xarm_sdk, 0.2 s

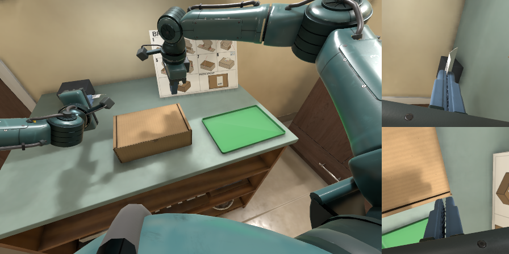R 584 -119 165, 24 1 -97, 97 0 24, 4. L 624 158 158, 97 -1 -25, -25 -1 -97, 0. Base. Head -18 45. Camera 107 -25 463, 67 -22 -71, -31 -95 0
right.set_servo_cartesian([584.3, -118.6, 164.8, 165.9, -0.8, 90.3])
right.set_gripper_position(32)
left.set_servo_cartesian([623.8, 158.3, 157.6, -104.8, -0.6, -90.2])
left.set_gripper_position(2)
base.move(0.0, 0.0, 0.0)
head.move(-18.1, 45.0)

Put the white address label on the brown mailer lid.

right.set_servo_cartesian([584.3, -118.6, 164.9, 165.8, -0.8, 90.3])
right.set_gripper_position(54)
left.set_servo_cartesian([576.8, 123.0, 158.0, -105.6, -0.2, -90.3])
left.set_gripper_position(0)
head.move(-17.9, 45.0)
